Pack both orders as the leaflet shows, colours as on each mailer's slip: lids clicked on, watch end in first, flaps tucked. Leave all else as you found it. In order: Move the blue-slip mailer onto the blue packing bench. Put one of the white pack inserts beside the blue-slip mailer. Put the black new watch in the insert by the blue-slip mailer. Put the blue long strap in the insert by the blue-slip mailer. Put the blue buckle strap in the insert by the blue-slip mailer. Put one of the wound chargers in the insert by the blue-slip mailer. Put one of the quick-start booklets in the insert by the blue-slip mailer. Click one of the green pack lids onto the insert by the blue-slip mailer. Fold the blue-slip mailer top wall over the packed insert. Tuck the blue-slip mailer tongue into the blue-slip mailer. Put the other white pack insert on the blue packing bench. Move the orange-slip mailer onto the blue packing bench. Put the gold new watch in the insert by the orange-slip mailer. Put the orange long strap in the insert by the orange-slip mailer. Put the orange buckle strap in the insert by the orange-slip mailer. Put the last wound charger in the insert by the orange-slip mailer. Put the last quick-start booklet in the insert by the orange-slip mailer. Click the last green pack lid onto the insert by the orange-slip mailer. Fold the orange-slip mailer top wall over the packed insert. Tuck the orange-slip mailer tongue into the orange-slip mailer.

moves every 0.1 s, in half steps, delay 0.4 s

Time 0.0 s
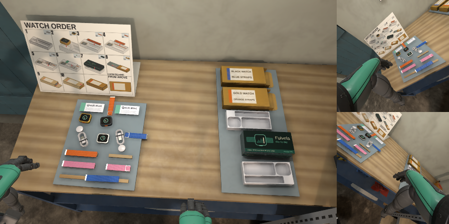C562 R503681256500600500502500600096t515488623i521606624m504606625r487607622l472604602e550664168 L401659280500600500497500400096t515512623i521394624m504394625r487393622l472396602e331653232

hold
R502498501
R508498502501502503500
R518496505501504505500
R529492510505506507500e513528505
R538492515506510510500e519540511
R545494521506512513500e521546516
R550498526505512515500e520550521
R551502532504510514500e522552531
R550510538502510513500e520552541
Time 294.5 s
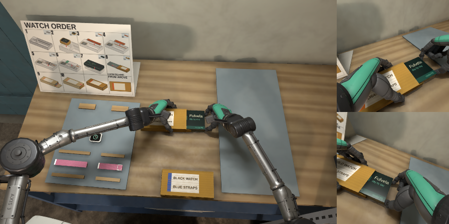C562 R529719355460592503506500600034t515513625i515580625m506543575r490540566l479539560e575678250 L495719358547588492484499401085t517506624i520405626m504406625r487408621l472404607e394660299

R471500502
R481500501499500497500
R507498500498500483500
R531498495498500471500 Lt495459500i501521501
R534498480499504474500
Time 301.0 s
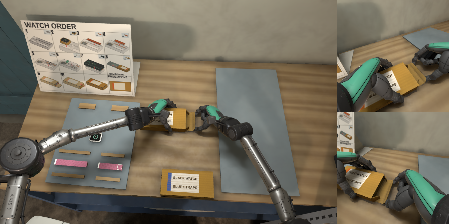C562 R520720356441581504507500600034t513514624i514581625m506543575r490540566l479539560e574681249 L494719359547588493484500401085t515507624i521407626m504407625r488409622l472404607e394659299

R492510502500500477500t499500500i500499500e491492520 L503500499
R487512502498500483500i499500500
R483504502499500486500 L505498499
R505486499500500484500t500501500i499501500 L522490499497500489500
R534470497499500481500 L541482496498502480500
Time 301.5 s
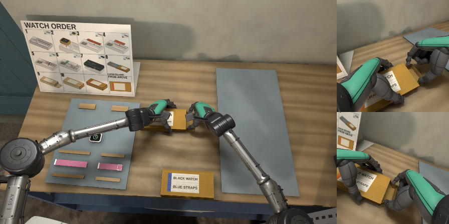C562 R514717356462592503507500600034t517513625i516580626m506543575r490540566l479539560e571679256 L494719358547588493484500401085t515507624i521407626m504408625r488409622l472404607e394659299

R553476496499500486500 L557484493499502486500
R559490497 L561492494e550504501
R562498496t502500500 L563498495e557502501
R562500496 L563498495e559504497
R560502495 L563500495e563508495
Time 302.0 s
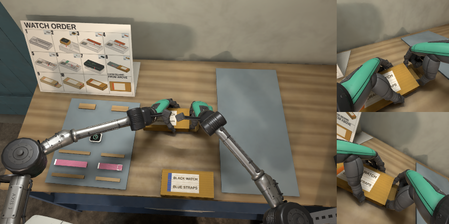C562 R516716356477597502508500600033t514514624i515580626m506543575r490540566l479539560e570676259 L499718358552585491484500401085t515507624i521407626m504408625r488409622l472404607e395661299

R556498495i500501499 L559498494e556516491
R540502495499500502500 L542500494e539520492
R522504499500500504500 L524500498502500501500e522516494
R512516500501500510500i501501500 L514508499502500508500e525518493
R510524499501500514500 L512512500501500514500e533518491
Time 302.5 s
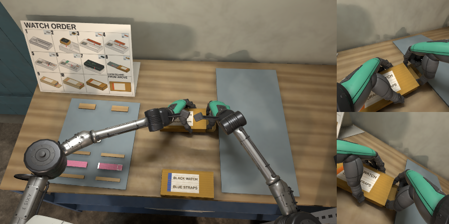C562 R532715355480598502508500600034t514513624i515580626m506543575r490540566l479539560e574674252 L515717357554584491483500401085t515507624i521406626m504407625r488409622l472404607e410662299

R510520499500500512500t502500500 L514512499500500512500e531516490
R510512499i501500501 L513508498e522514494
R507504500501500503500 L508506498
hold
hold
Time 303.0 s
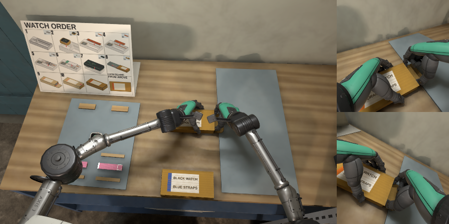C562 R539718354473596502508500600034t515513624i515581625m506543575r490540566l479539560e576674248 L522718356549587491483500401085t515507624i521407626m504407625r488409622l472404607e419667296

Ri500499500
hold
L504502498
Ri500499500 Lt499462501r500507500l499504502
R503494499500500493500
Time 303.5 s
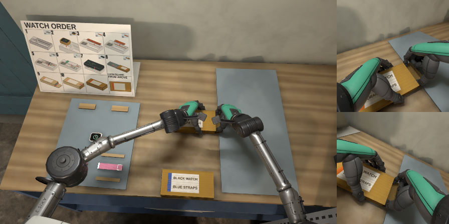C562 R541719354471596503508500600034t515513624i516581626m506543575r490540566l479539560e576674247 L523719356547588492484500401085t515507624i521407626m504408625r488409622l472404607e422668296

R507486500498500487500i500498500 L505502499
R507474500500502488500t501500501
R506464501 L505504499t498462501m501511500l501505502
R513464501501500503500 L505504499
R521472500498502511500t499500500i500501500 L506504497
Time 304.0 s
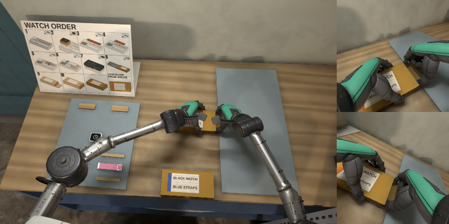C562 R541719354473596502508500600034t515513624i515581625m506543575r490540566l479539560e576674248 L523719356547588492484500401085t515507624i520407626m504408625r487409622l471404607e422668296

R525488501493512512500t499500499
R525500501487524511500
R522506501484530512500 L505504499
R520506502484528512500 Lt497462501
R512508502482512511500
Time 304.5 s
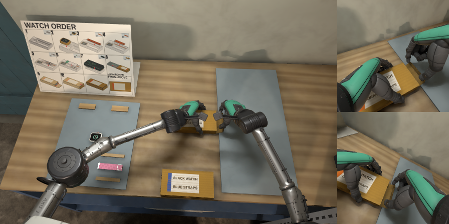C562 R544711354474597502509500600033t516513625i515579625m506543575r490540566l479539560e577672247 L524719356547588492484500401085t516507624i520407626m504408626r487409622l472405607e423668295

R505510503480494507500
R500512504478486506500
R499512506478484506500
R500510504480484507500
R498508503480484507500 Lt496461500i501519500
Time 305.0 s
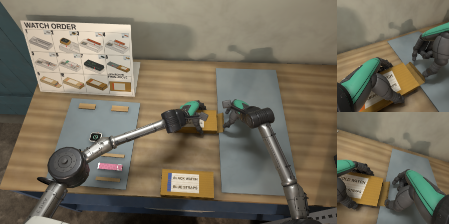C562 R548712354464593495528516595034t515513624i515580625m506543575r490540566l479539560e576672250 L524719356547588492484500401085t516507624i520407626m504408626r487409622l472405607e423668295

R499506502486490504500
hold
R498502499
hold
hold
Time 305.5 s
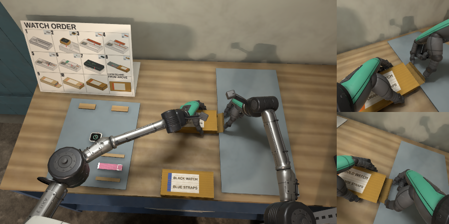C562 R548715354460587472512535593034t515513624i515580625m506543575r490540566l479539560e569673261 L524719356547588492484500401085t516507624i521407626m504408626r487409622l472405607e423668295

R494504503495494501500
R490506506489490503500
R486504504492490502500
R486504501
R487506499504498500500
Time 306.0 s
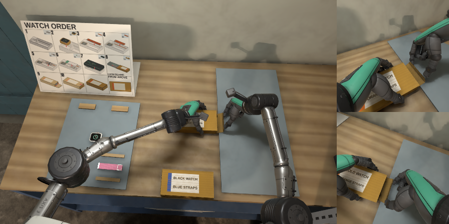C562 R548715354460586469511538592034t515513624i515580625m506543575r490540566l479539560e568673263 L524719356547588492484500401085t515508624i521407626m504408626r487409622l472405607e423668295

R488508500510502499500e515500481
Ri503502500
R491504499
R491504499501498503500i503503501
Ri503503501
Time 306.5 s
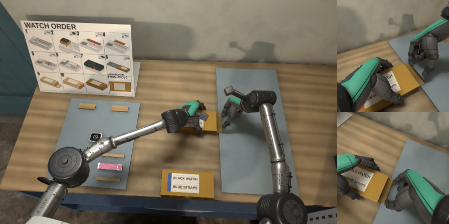C562 R546715355461586467507539592033t515513624i513579625m506543575r490540566l479539560e565673266 L524719357547588492484500401085t515508624i521407626m504408626r487410622l472405607e423669295

Ri504503501
Ri504503501
R495502501
R497498501
R497496501502496501500i503503501
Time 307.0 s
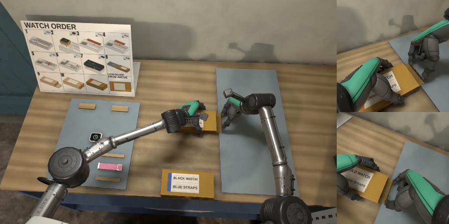C562 R546716355461587469508537593033t515513624i514579625m506543575r490540566l479539560e567673263 L524719357546588493485500401085t515508624i521407626m504408626r487410622l472405607e423668295

R496494500504496500500 Li501518501r501507500l501503501
R495496501506496501500
R495496501506496501500
R495500501500498500500i501503500
R495504501495500501500
R493508500495502501500
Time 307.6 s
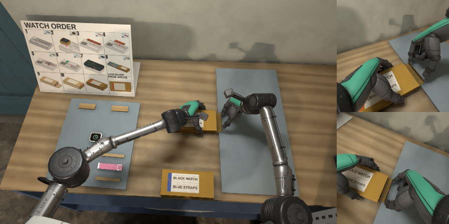C562 R547715355462587470508535593034t515513624i516580626m506543575r490540566l479539560e568673263 L524719357547588493485500401085t515508624i521407626m504408626r487410622l472405607e423668295

R491510499496502502500
R491510499i501504499
hold
Ri501505500
hold
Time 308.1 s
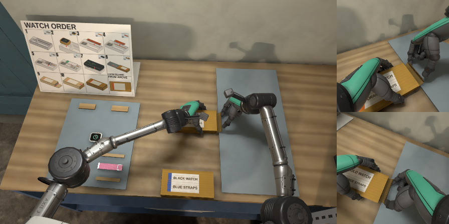C562 R546715355461587470508536593033t515513624i516579626m506543575r490540566l479539560e568673263 L524719357547588493485500401085t515508624i521407626m504408626r487410622l472405607e423668295

hold
hold
Ri502505501
hold
R497500501500498500500
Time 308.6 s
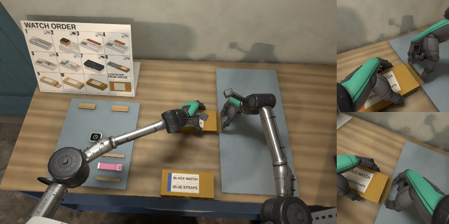C562 R546715355461587470509536593034t515513624i515580625m506543575r490540566l479539560e567673263 L524719357547588493485500401085t515508624i521407626m504408626r487410622l472405607e423668295

R500496500502498501500i502504501
R500494500504496500500i502504501
R495494501504492500500i502503501
R492494502506490501500
R490496501507490500500i501502500
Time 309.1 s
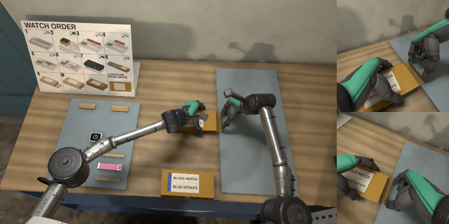C562 R546715355461587470509536593034t515513624i515581625m506543575r490540566l479539560e568673263 L524719357547588493485500401085t515508624i521407626m504408626r487410622l472405607e423668295

R490500501507492500500
R490502501504494500500
R496506500499496502500
R497510501492498502500
R497514501487500502500
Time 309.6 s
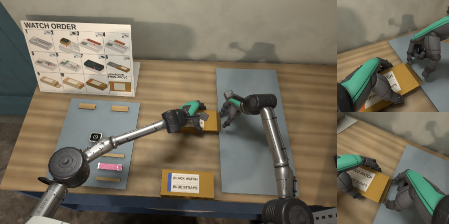C562 R546714355463589472504531595034t515513624i516581626m506543575r490540566l479539560e568673262 L524719357547588493485500401085t515508624i521407626m504408626r487410622l472405607e423668295

R493516500486500501500i500505500
R497514498491504499500
R503502499498512499500
R505500499500512500500
Ri500499499
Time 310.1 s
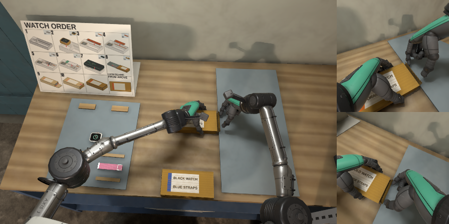C562 R545714355463588470501533594033t515513624i516580626m506543575r490540566l479539560e567673264 L524719356547588493484500401085t515508624i521407626m504408626r487410622l472405607e423669295

hold
Ri500498500
hold
R501498498504502500500
R504498498508506498500i500498500
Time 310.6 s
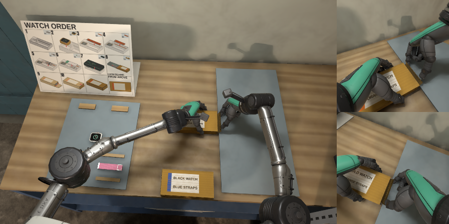C562 R545716355461586468507537593035t515513624i515583625m506543575r490540566l479539560e567673264 L525719356547588492484500401085t515508624i521407626m504408626r487410622l472405607e423669295

R504500498511508497500 Lt495461500m500511499r501507501l499504501
R498502499513506498500
R497504498514504496500
R497504498514504496500 Lr501505500l499505502
R498504499513504498500
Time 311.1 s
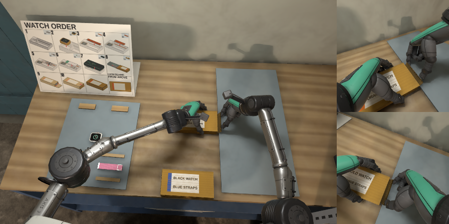C562 R546716355461588473511533594034t515513624i515581625m506543575r490540566l479539560e568674262 L525719356547588492484500401085t515508624i521407626m504408626r487410622l473405607e423669295

R498504499510506499500
R497504498507504500500
R498504499503502499500t501502501
Rt501502501
hold
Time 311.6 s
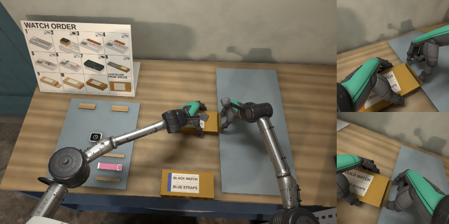C562 R546717355463592485516522596035t514512624i515580625m506543575r490540566l479539560e572674256 L525719356547588492483500401085t515508623i521408626m504409626r488410622l472405607e423669295

R497502501t501502500
hold
hold
R498504499503502499500t502503500
R497504498505506499500i501500501
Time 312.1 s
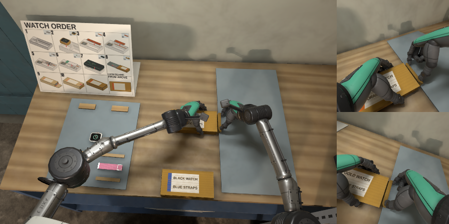C562 R545717355463592487517520596034t515512625i515580625m506543575r490540566l479539560e573674254 L525719356547588492483500401085t515508623i521408626m504409626r488410622l472405607e423669295

R496504500505508499500 Lt497460501i500517500m501510500l499504501
R496506500503508499500
R493506500 L503502499498500499500
R491508499i499500499 L503502499
R490508501500496500500
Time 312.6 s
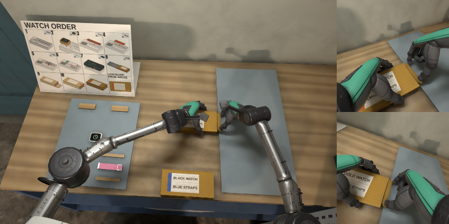C562 R545717354463592490520518596034t515513625i515580626m506543575r490540566l479539560e574674253 L525719356547588492483500401085t515508623i521408626m504409626r488410622l472405607e423669295

R492508502502492501500t504504499
R492508502502492501500
R492508502500494500500i501500500
R492506502497496501500t504504500
R494506503495496501500
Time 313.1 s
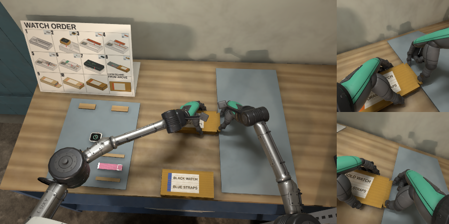C562 R544716355463593491520518596035t513513625i514580625m506543575r490540566l479539560e574674253 L524719356546588492483500401085t515509623i521408626m504409626r488410622l472405607e423669295

R496504502492496502500
R496502502486496504500
R499498502479498504500i502499501e481490533
R501494503478498506500t501501501
R500496500486498504500t499499501
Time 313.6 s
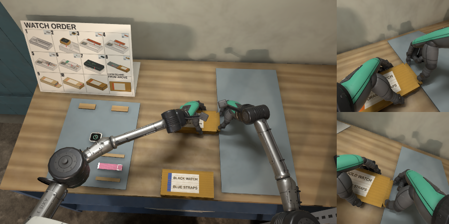C562 R544717355463592487516520597034t516514624i514581625m506543575r490540566l479539560e573675254 L524719356546588492484500401085t515509623i521408626m504409626r488410622l472405607e423668295

R498498499495498501500t498498501i501498500
R498500499t498498500
hold
hold
hold
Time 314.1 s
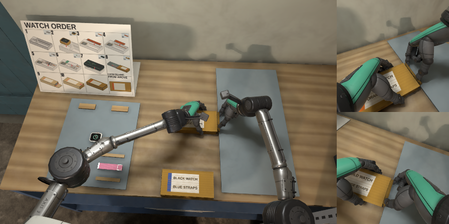C562 R544716355460588473513534593032t517515625i515581626m506543575r490540566l479539560e569673261 L525719356546588492484500401085t515509623i521408626m504409626r488410622l472405607e423668295

hold
R502500497501500498500t500499500
R505502496501502498500i501498499
R507502495504504498500
R506502497508502498500 Lt498460501m500509499r500505500
R504502498511504497500i500499500
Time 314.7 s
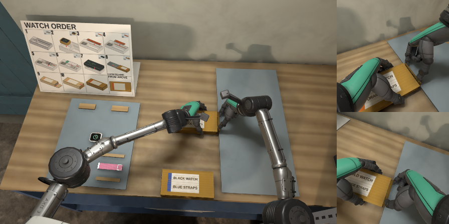C562 R544716355460587473513535593033t515514625i515581626m506543575r490540566l479539560e569673261 L525719356546588492483500401085t515509623i521408626m504409626r488410622l472405607e423668295

R500504500513506498500i499500500
R498504499514508496500
R497504498514508496500i499501500
R497504498508506498500t500502500 L500502500
R498504499503502499500i500501501
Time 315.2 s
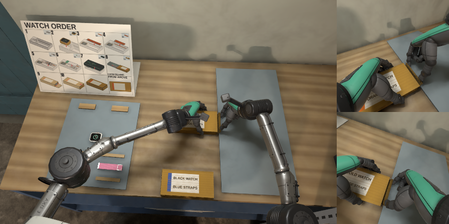C562 R545716354461590479516529594034t515513625i516579625m506543575r490540566l479539560e571673258 L525719356546588492483500401085t515509623i521408626m504409626r488410622l472405607e424668295

Rt500502499
hold
Rt501503500
R500504500503502499500
R500504500505502499500
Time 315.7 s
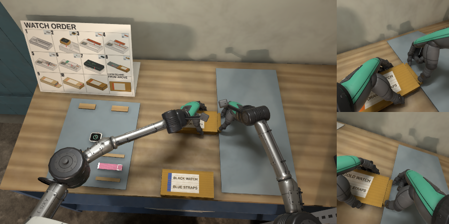C562 R545717354462592488522521595035t514512625i515580625m506543575r490540566l479539560e574674253 L525719356546588492483500401085t515509623i521408626m504409626r488410622l472405607e423668295

R500504500505502499500
R497506501t502503500i500500499
R497506501503502499500
hold
hold
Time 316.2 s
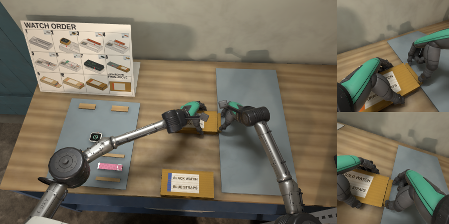C562 R545717354463592490522519596035t514512624i515580626m506543575r490540566l479539560e574674252 L525719356546588492483500401085t515509623i521408626m504409626r488410622l472406607e423668295

R497508501503500499500t503504500
R496508500504502498500
R495508501503502499500
R492508502500500500500i501500501
R490508501499498502500t504504501
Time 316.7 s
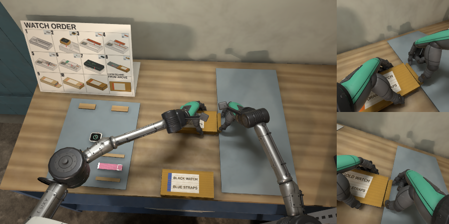C562 R545717354463593492523517596035t514512624i515580625m506543575r490540566l479539560e575673252 L524719356546588492483500401085t515509623i521408626m504409626r488410622l472406607e423668295

R490508501
R492508502t505504500
R492510502500500500500t505504500
R495510501i500499500 Lt497459501l501503501
Rt505505500
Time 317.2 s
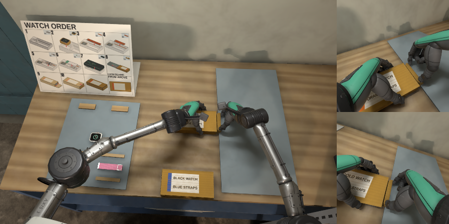C562 R544717354463593493523517596035t513513624i515581625m506543575r490540566l479539560e575674252 L524719356546588492483500401085t515509623i521408626m504409626r487410622l472406607e423668295

hold
R497510501500500500500t505505500
R501508503492500502500
R505504503481498505500 Lt499459501l499503501
R507500504473498507500t504505500
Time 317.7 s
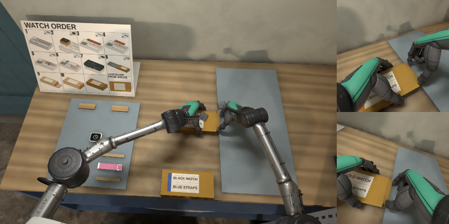C562 R544716354463593492523517596035t514513624i515581626m506543575r490540566l479539560e574674252 L524719356546588492484500401085t515509623i521408626m504409626r487410622l472405607e423668295

R509494505472494509500
R508494502480484507500t501501500
R506498501494476503500t499499500
R504500500507478500500t497497500
R503502499515486497500t496496500
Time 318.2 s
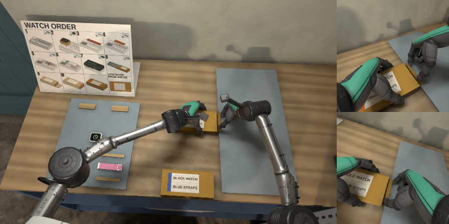C562 R545717354459588477520533592030t519517624i515580626m506543575r490540566l479539560e571674257 L525719356546588492483500401085t515509623i521408626m504409626r487410622l472405607e423669295

hold
hold
hold
R499502502507504500500i501500499
R499504502513508498500
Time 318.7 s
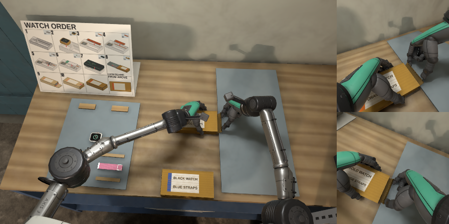C562 R547717354463588472505532594033t516514624i515580626m506543575r490540566l479539560e568674262 L525719356546588492483500401085t516509623i521408626m504409626r488410622l472405607e423668295

R496502500510514499500 Lt496459501
R494500499505518499500i500501500
R493500500503518499500
R494502499503516499500t502501500
R494504499505514499500
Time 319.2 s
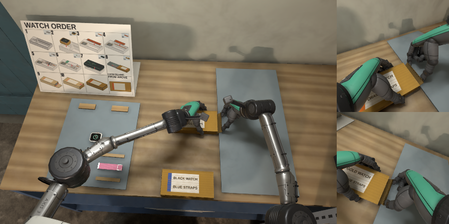C562 R546717354463590478509527596034t514513624i515580625m506543575r490540566l479539560e570675259 L525719356546588492483500401085t516509624i521408626m504409626r488410622l472405607e423668295

R497504498506514497500t503502500e511492485
R497504498506512497500t503503500 Lt495459501
R494506499506508497500t504504500
Rt505504500
hold
